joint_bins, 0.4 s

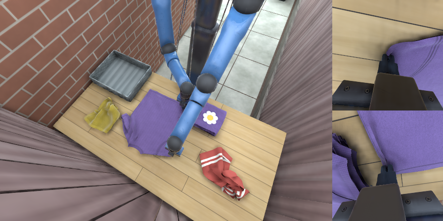R joints -49 14 84 0 -98 49, 367 119 22, 0 0 -100, 0 -100 0, 2. L joints -1 47 27 0 -73 1, 666 208 14, 1 0 -100, 1 -100 0, 3. Torso joints 718. Base. Camera 816 274 977, -34 -23 -91, -51 86 -3

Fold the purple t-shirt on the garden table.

134 118 148 137 127 124 0 124 110 186 128 88 131 7 128 128 128 128
